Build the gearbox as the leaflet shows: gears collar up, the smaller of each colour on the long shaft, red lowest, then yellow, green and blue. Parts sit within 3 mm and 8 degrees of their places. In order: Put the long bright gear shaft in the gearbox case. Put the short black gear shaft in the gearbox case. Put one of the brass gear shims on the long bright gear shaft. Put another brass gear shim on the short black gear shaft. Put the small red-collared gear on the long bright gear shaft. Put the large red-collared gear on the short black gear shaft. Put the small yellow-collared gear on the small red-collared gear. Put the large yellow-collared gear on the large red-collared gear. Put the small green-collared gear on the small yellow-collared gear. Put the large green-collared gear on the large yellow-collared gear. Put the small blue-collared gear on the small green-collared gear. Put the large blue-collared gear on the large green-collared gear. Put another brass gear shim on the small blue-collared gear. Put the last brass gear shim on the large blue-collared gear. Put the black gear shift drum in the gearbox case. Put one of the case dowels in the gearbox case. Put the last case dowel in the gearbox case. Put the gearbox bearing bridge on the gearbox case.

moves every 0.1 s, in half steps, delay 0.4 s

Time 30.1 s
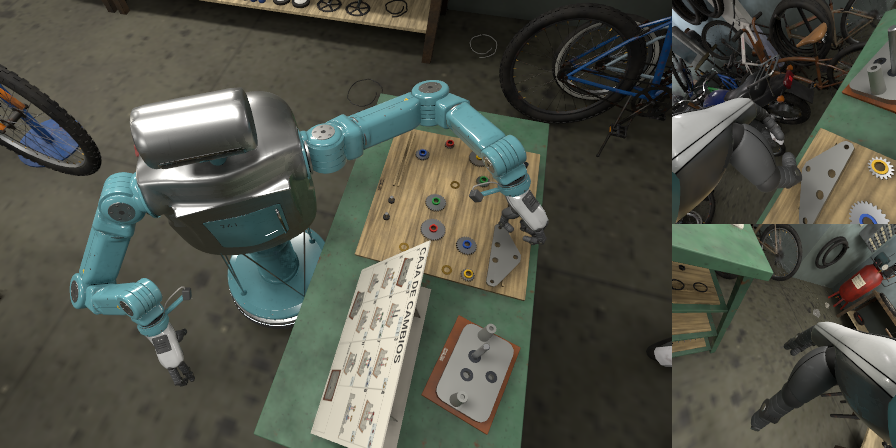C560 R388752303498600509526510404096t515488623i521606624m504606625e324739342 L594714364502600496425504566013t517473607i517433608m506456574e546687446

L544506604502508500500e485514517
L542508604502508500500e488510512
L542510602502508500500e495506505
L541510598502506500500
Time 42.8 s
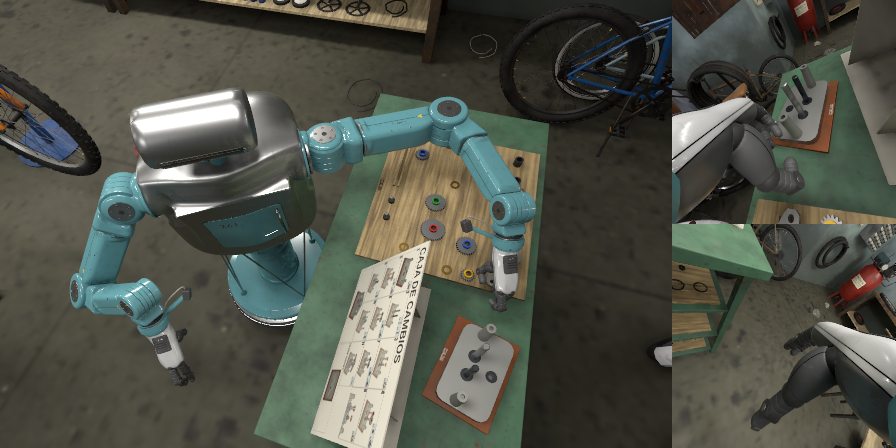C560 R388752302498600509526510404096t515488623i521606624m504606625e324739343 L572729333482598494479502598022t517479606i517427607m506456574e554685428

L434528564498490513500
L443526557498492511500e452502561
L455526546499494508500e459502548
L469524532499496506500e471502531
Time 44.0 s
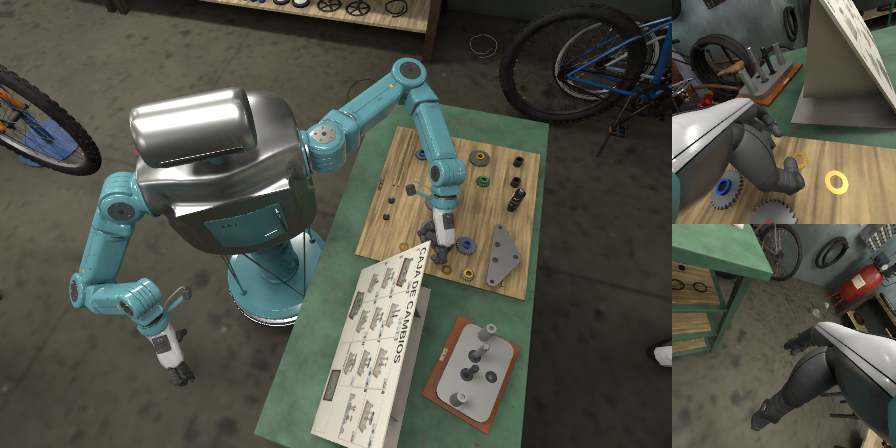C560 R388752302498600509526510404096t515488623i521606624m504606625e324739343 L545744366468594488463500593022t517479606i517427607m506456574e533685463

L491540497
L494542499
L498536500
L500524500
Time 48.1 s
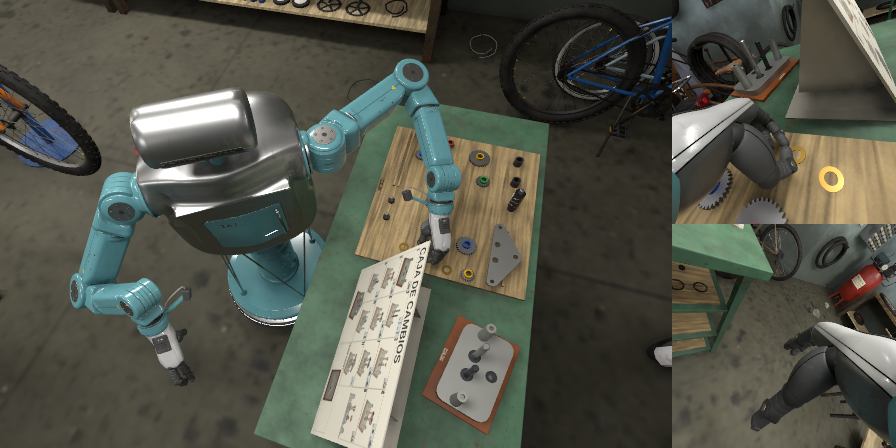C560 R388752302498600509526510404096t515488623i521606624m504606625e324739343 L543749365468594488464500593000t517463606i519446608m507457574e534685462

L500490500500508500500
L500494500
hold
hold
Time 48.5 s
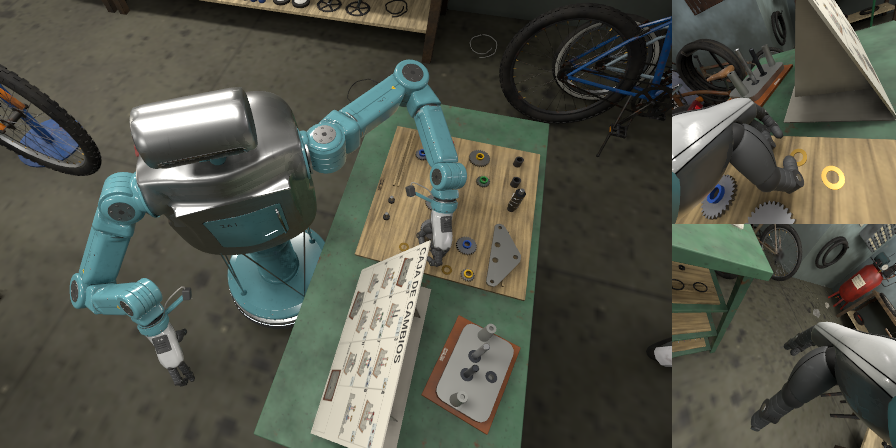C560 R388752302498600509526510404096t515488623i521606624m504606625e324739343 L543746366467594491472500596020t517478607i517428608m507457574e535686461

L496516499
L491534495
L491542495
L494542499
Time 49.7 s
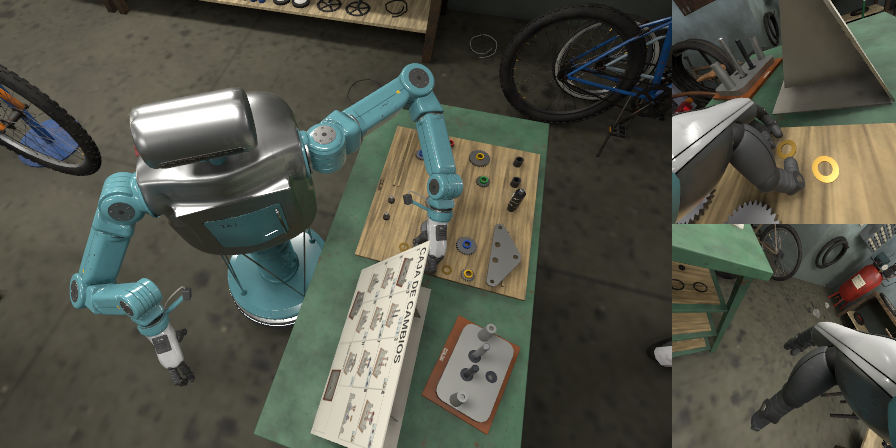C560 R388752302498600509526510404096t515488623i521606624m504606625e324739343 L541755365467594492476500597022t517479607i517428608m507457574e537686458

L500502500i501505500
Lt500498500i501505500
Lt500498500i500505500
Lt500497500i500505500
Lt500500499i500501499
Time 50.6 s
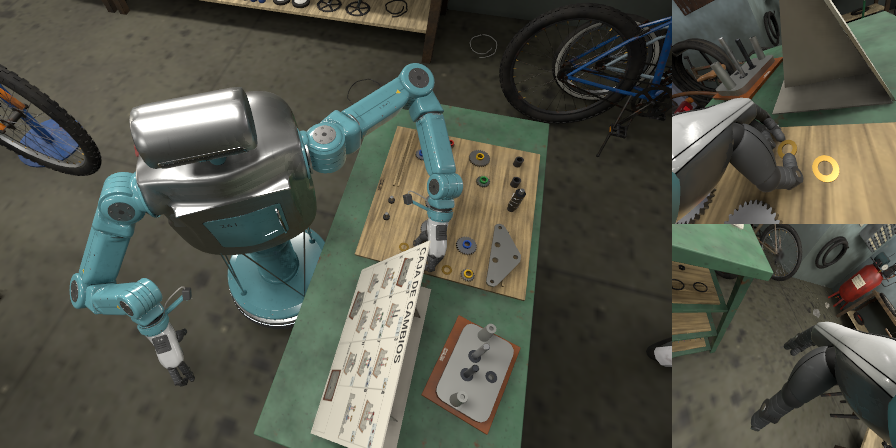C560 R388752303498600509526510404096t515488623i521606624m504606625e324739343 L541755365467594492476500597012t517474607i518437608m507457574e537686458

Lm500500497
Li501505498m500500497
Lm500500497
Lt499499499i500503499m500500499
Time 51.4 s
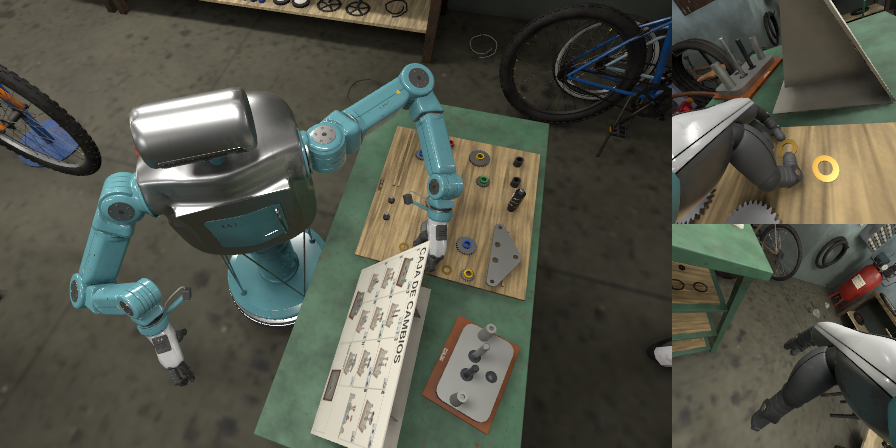C560 R388752303498600509526510404096t515488623i521606624m504606625e324739343 L541755365467594492476500597011t518473607i518435608m507457567e537686458

Lt499503500i499496500
Lt499503500
Li499497500
L500500500500508500500t500502501
L500498500500522500500i500498501e507518491
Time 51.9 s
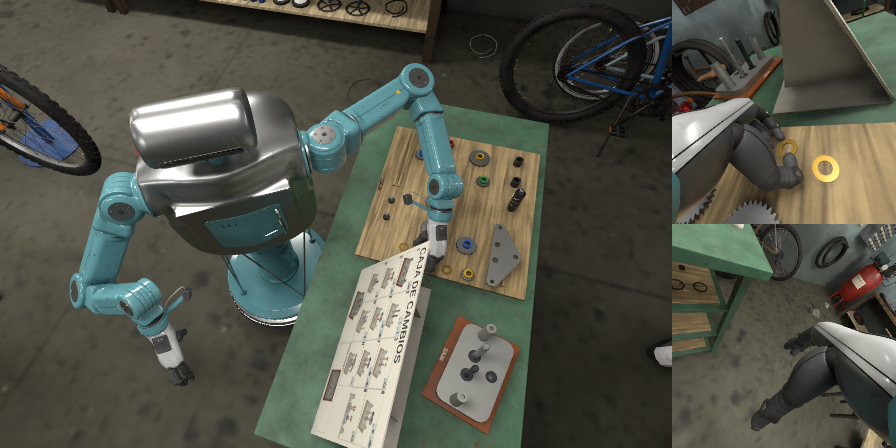C560 R388752302498600509526510404096t515488623i521606624m504606625e324739343 L541755365467594492476500597014t518474606i518434608m507457570e537686458

L502496498500532502500i500499501
L500498498500536502500t499499500i500501500m500500505
L500500498498536500500t499496499i500504499m500500503
L500500498498534500500t499498499i500501499m500500504
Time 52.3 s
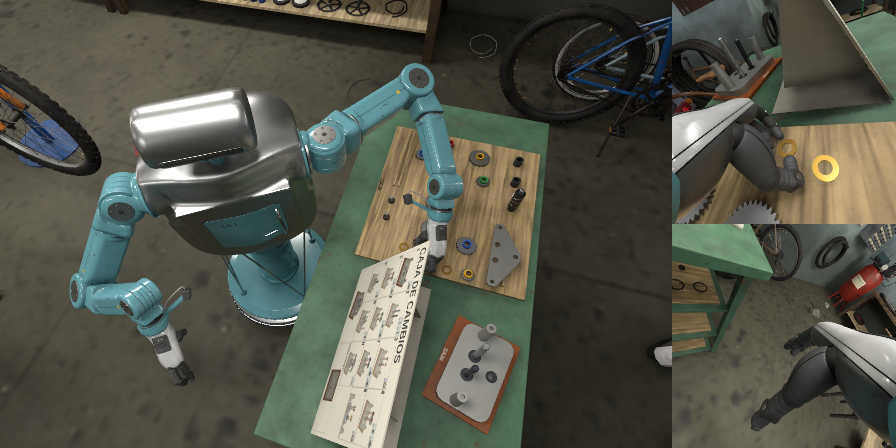C560 R388752303498600509526510404096t515488623i521606624m504606625e324739343 L541755365467594493478500598018t518477606i517431607m507457570e537687458

L500502498500526500500
hold
L500502500
hold
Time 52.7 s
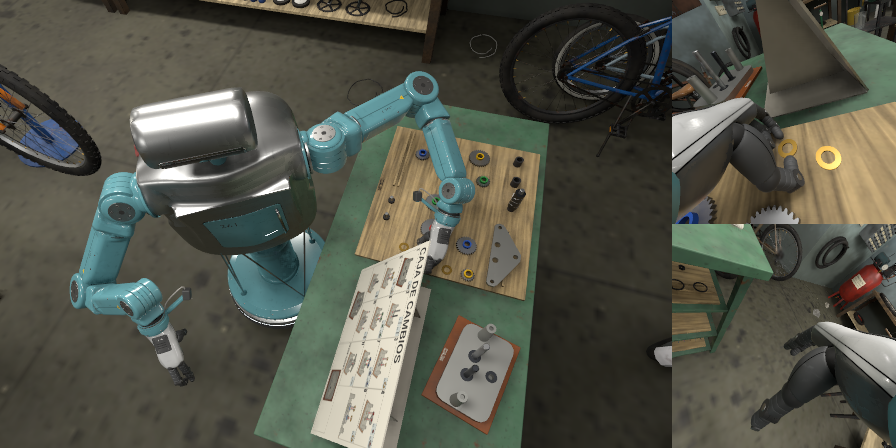C560 R388752302498600509526510404096t515488623i521606624m504606625e324739342 L541755365466594501503500600017t517477607i517432608m507457573e541690454

Lt501496500i501505500
hold
hold
Lt500497500i500505500
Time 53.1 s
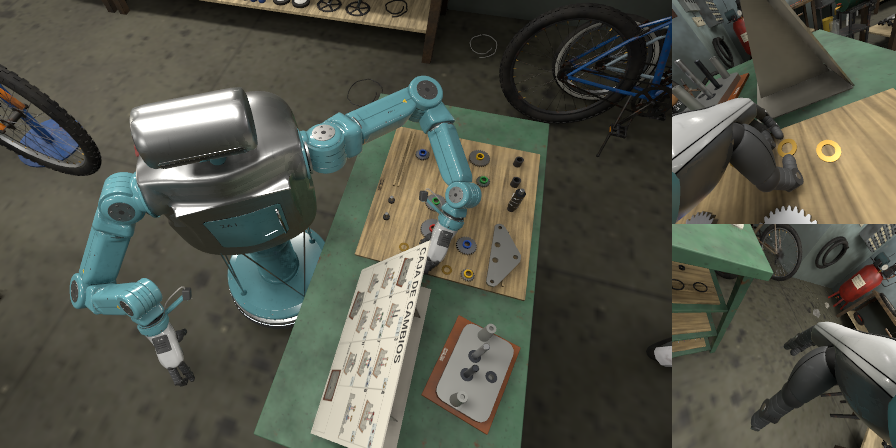C560 R388752303498600509526510404096t515488623i521606624m504606625e324739342 L541755365466594505514500599016t517475606i517431607m507457575e543691451

Lt500501500i500501500m500499499
Lt500499499i500503499m500500498
Lm500500497
Lt500496499i501504498m500500497
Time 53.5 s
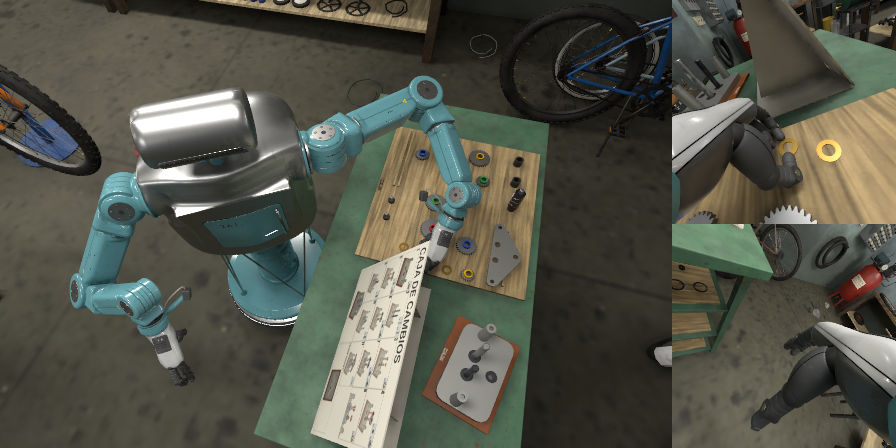C560 R388752303498600509526510404096t515488623i521606624m504606625e324739342 L541755365466594505514500599011t518472606i518435608m507457575e543691451

Lm500500497
Lm500500497
Lm500500497
L500500500m500500497
L500496500
L500490500m500500497
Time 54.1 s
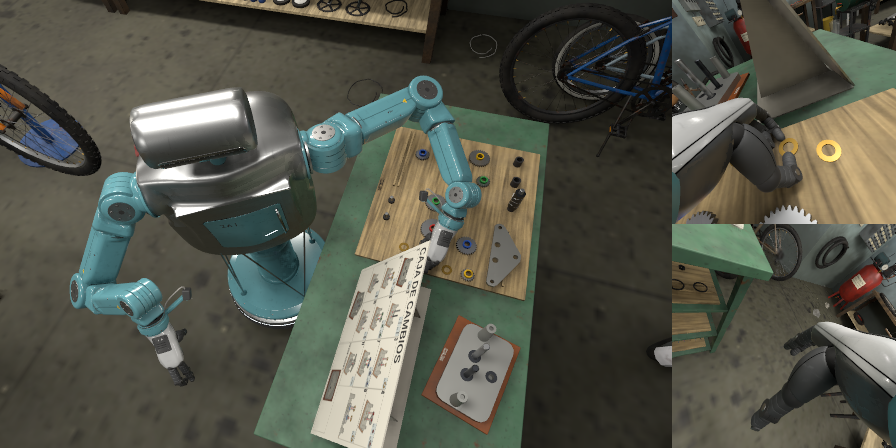C560 R388752303498600509526510404096t515488623i521606624m504606625e324739342 L541755365466594505514500599011t518472607i518436608m507457571e543691451

L500482500
L500478500
L500476500
L500482500
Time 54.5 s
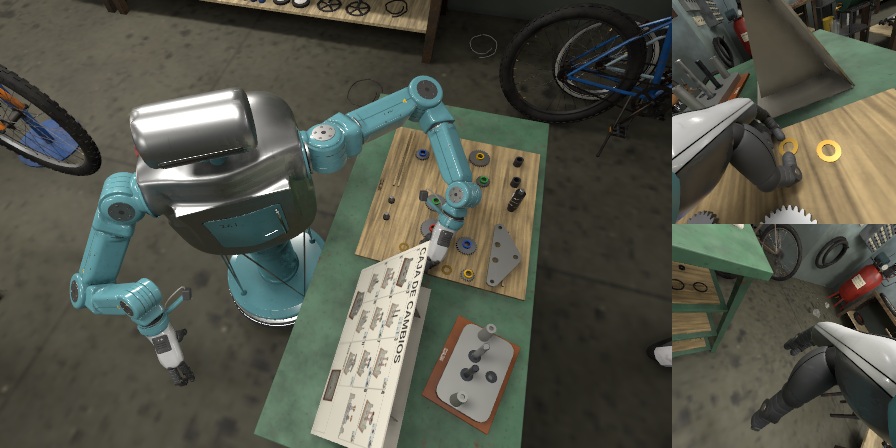C560 R388752302498600509526510404096t515488623i521606624m504606625e324739342 L541755365466594505514500599011t518472607i518436608m507457567e542691451

hold
L500498500
hold
hold
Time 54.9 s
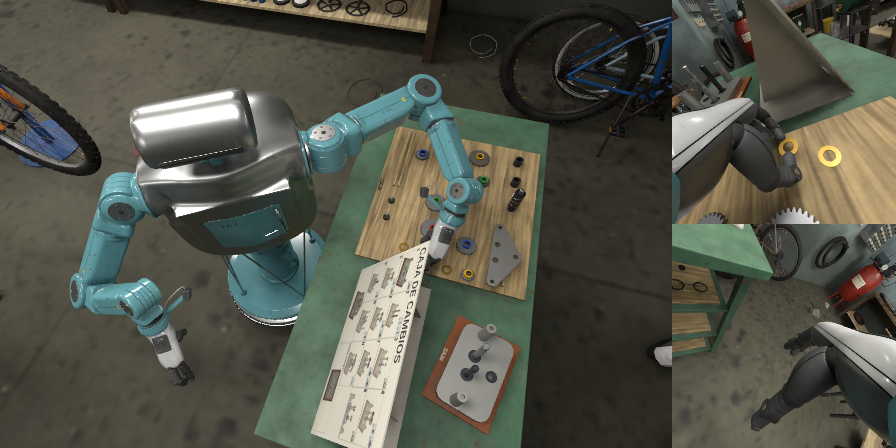C560 R388752302498600509526510404096t515488623i521606624m504606625e324739342 L541750365466594505514500599011t518472607i518436608m507457565e542690452

L508482490500494500500
L520466476500486500500
L538458459502478500500
L553456444502472500500e524498463
L562456435500468500500
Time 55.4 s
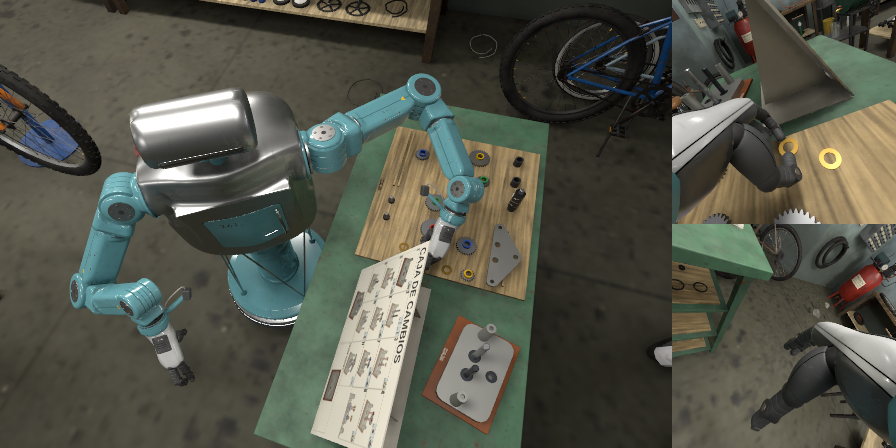C560 R388752302498600509526510404096t515488623i521606624m504606625e324739342 L541749365466594505514500599011t518472607i518436608m507457565e542690452

L565458428500466500500
L560460423502466500500
L555460419502466498500
L546460415500466498500
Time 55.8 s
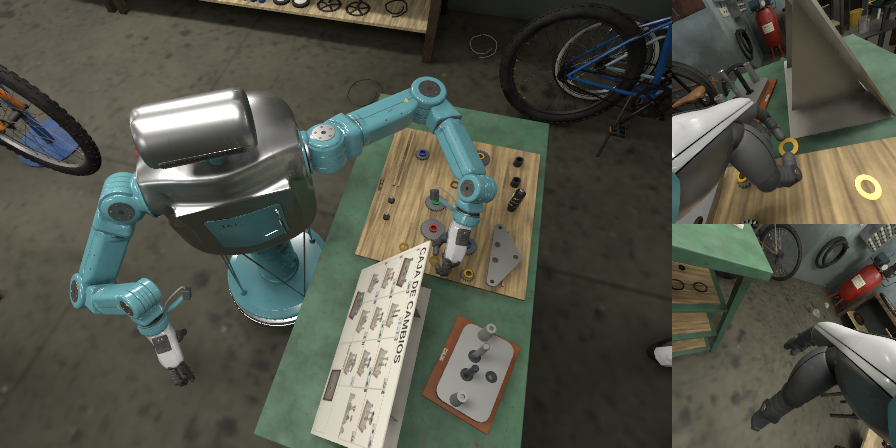C560 R388752302498600509526510404096t515488623i521606624m504606625e324739342 L550740355466594500496499600011t518472607i518436608m507457565e545689448

L538462412500466500500
L529462408502466500500
L520462405502466498500
L512462405500466498500
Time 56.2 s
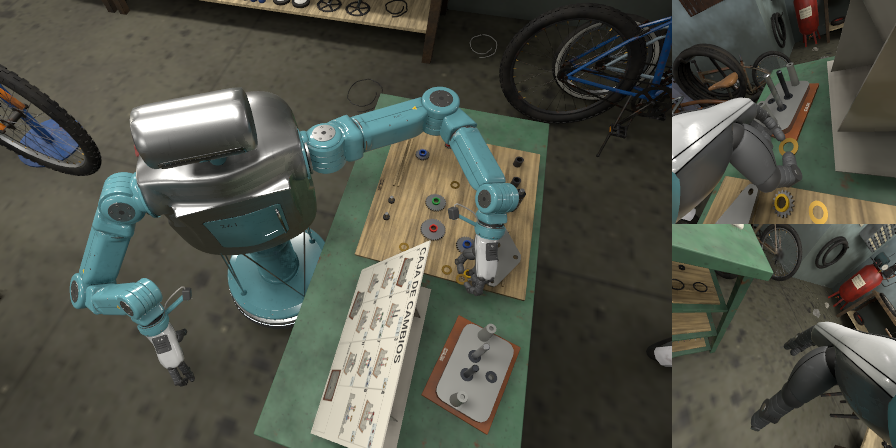C560 R388752302498600509526510404096t515488623i521606624m504606625e324739342 L563731338467594492472498596011t518472607i518436608m507457565e551686436

L509466409500468498500
L506472420500472498500e503480424
L505480432500478500500
L504492451500484498500
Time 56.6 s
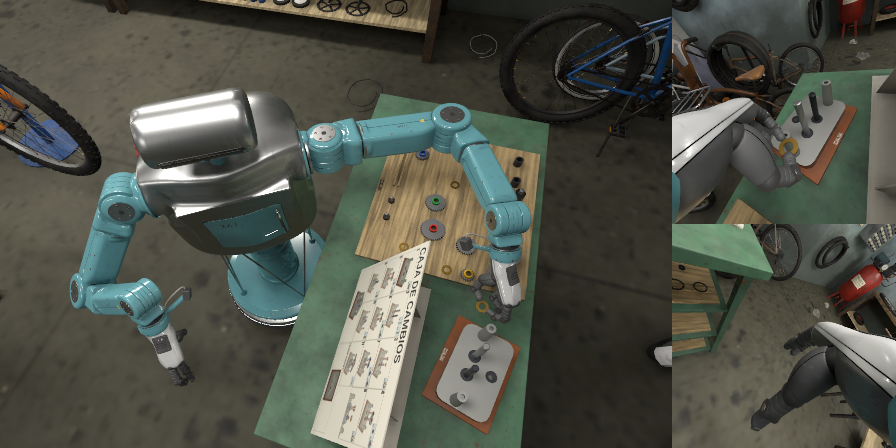C560 R388752302498600509526510404096t515488623i521606624m504606625e324739342 L568723318469594485449497586011t518472607i518436608m507457565e556684419

L502504467500488498500
L501506484
L499502494500498500500
hold
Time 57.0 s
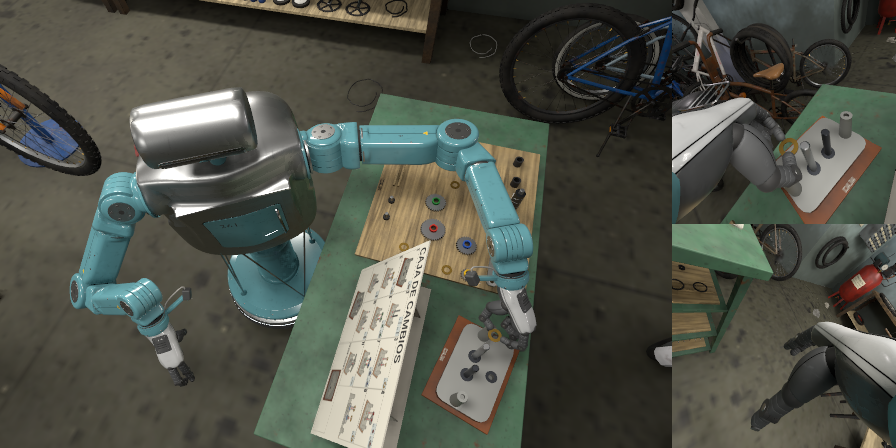C560 R388752302498600509526510404096t515488623i521606624m504606625e324739342 L570717302472594480434496575011t518472607i518436608m507457565e556681403

hold
L486512502
L476526502
L480532501
L492528501
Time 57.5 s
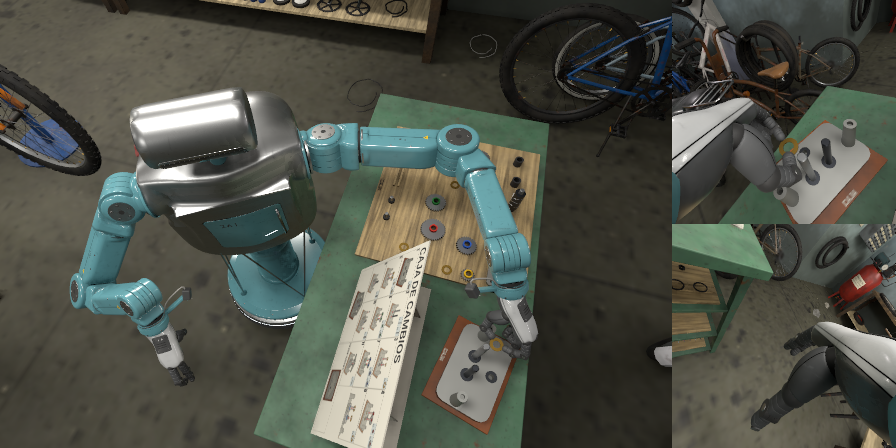C560 R388752302498600509526510404096t515488623i521606624m504606625e324739342 L570718299473594479431496572011t518472607i518436608m507457565e556681399

L498516500
hold
L500500500
hold
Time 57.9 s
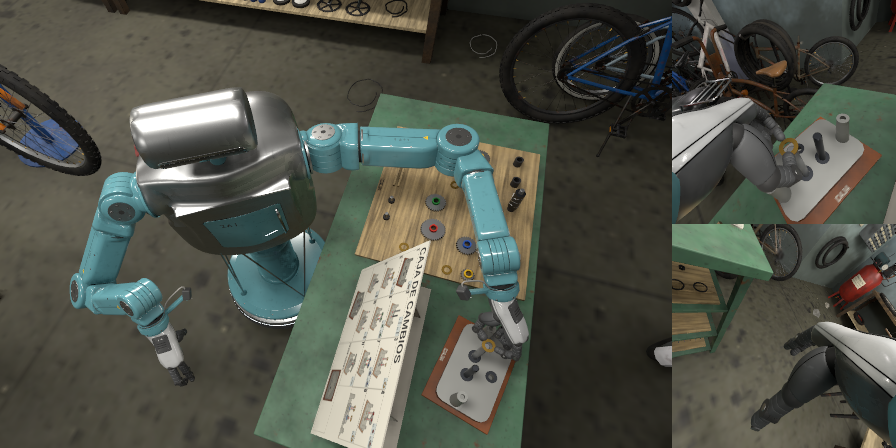C560 R388752303498600509526510404096t515488623i521606624m504606625e324739342 L566722299473594479431497572011t518472607i518436608m507457565e556682400

L500502500
L500516500
L500530500
L500544500
L500552500
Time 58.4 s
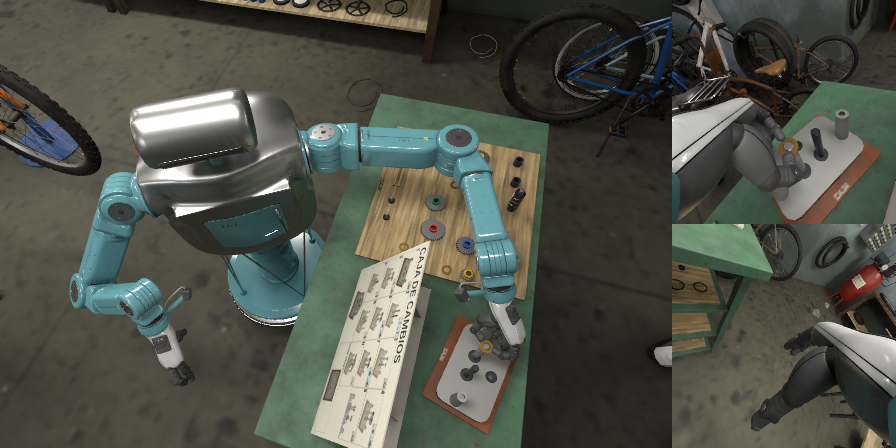C560 R388752302498600509526510404096t515488623i521606624m504606625e324739342 L566724299473594479431497572011t518472607i518436608m507457565e556682400

L500560500
L500566500
L500562500
L500552502
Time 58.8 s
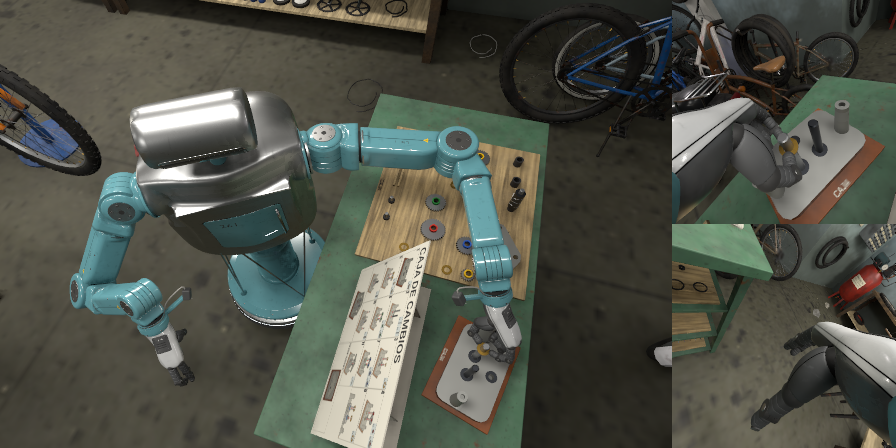C560 R388752302498600509526510404096t515488623i521606624m504606625e324739342 L566732299473594479431496572011t518472607i518436608m507457565e556684400

L500538502
L500526500
L500514500
hold
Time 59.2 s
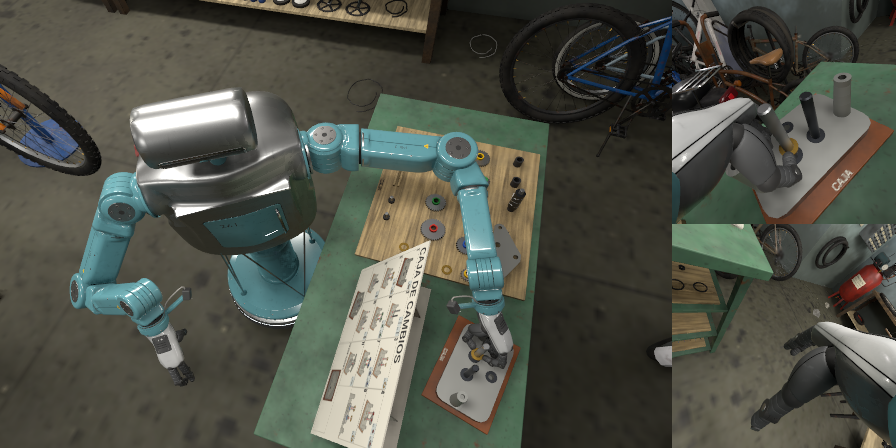C560 R388752302498600509526510404096t515488623i521606624m504606625e324739342 L566745299473594479431496572011t518472607i518436608m507457565e556687399

hold
hold
Lt500499499i500502499
Lt500501500i500501500
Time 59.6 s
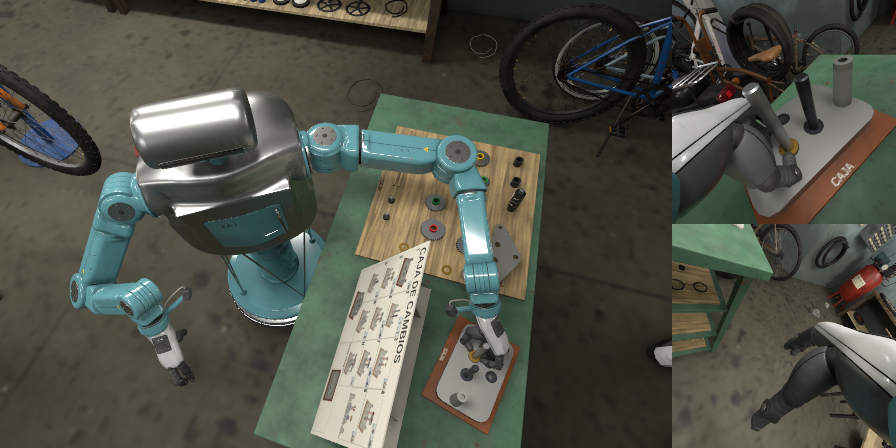C560 R388752302498600509526510404096t515488623i521606624m504606625e324739342 L566749299473594479431497572011t518472607i518436608m507457565e556689398

Li500499500
Lt500502500i500498500
Lt500503500i500497500
Lt499504500i499495500m500500504
Lt499502500m500500506
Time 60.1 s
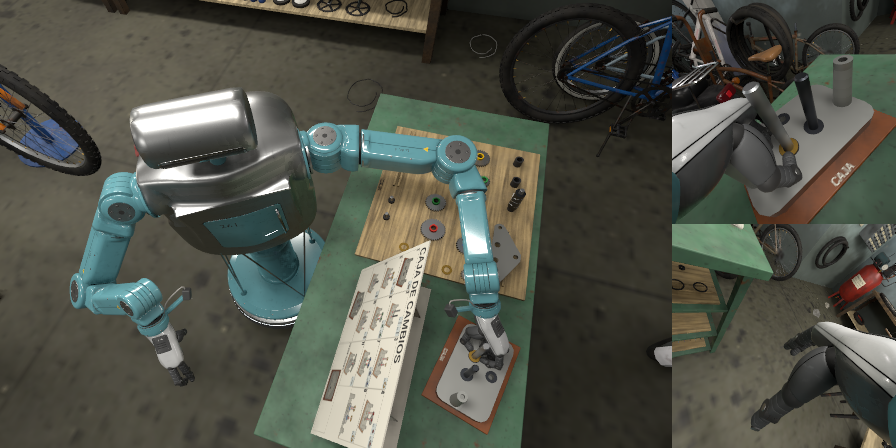C560 R388752302498600509526510404096t515488623i521606624m504606625e324739342 L566749299473594479431497572011t518472607i518436608m507457565e556689398

Lm500500506
Lm500500505
hold
L500490500
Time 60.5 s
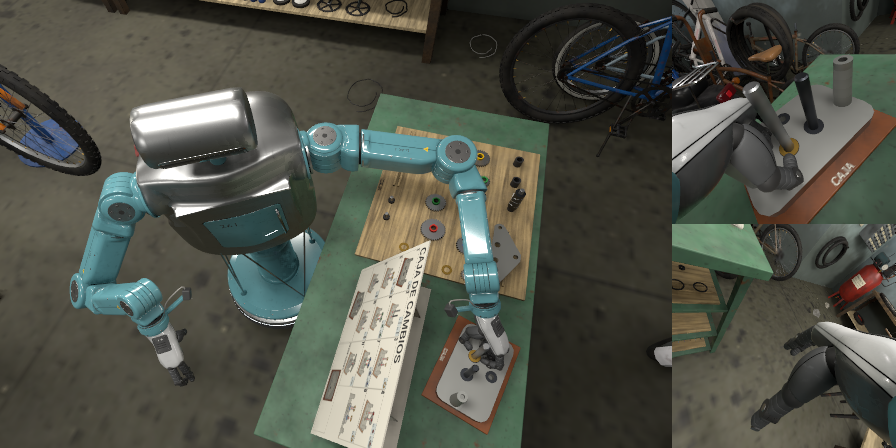C560 R388752302498600509526510404096t515488623i521606624m504606625e324739342 L566749299473594479431497572016t517475607i518433608m507457566e556689398

L500472500
L500450500
L502428500e501476508
L502416500m500500501
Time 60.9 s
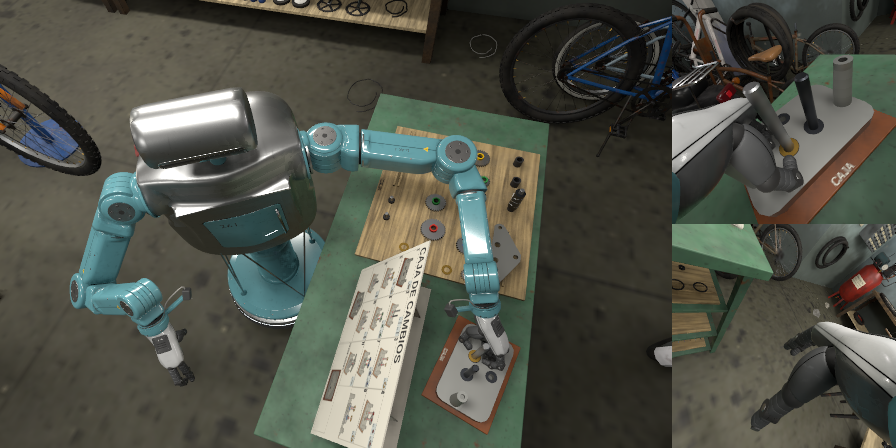C560 R388752302498600509526510404096t515488623i521606624m504606625e324739342 L566749299473594479431497572018t517476607i517430608m507457573e556689398

L500412498
L505428517502504498500t500503500i500497500
L515450552503510495500
L524478583505514495500
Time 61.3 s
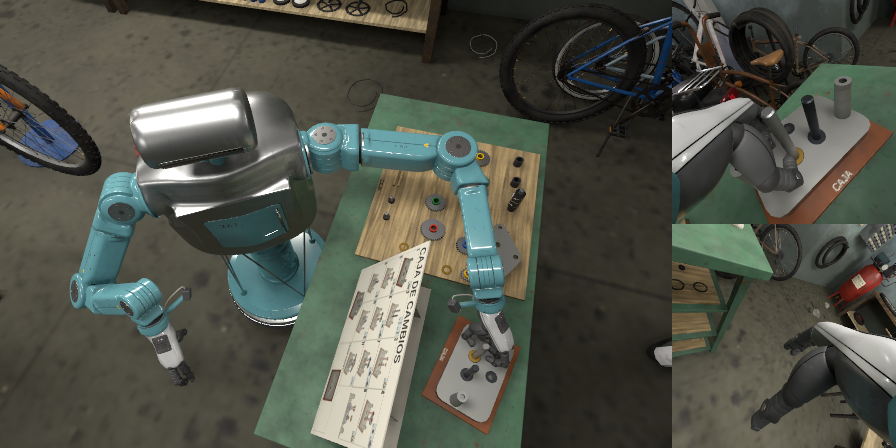C560 R388752302498600509526510404096t515488623i521606624m504606625e324739342 L567740299473594479431497572018t517476607i517430608m507457573e556686400

L529502598505518493500
L522518604505520491500
L510524608505518491500
L494524607505518491500
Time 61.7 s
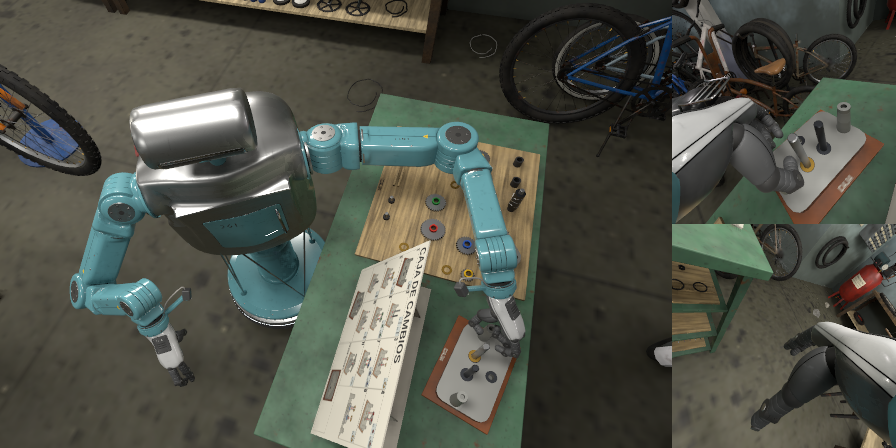C560 R388752302498600509526510404096t515488623i521606624m504606625e324739342 L568724304474595480433497574021t517478607i517428608m507457574e556683405

L476524606505518493500e474516594
L462526600505518493500
L455532593505518491500
L457540579505518493500
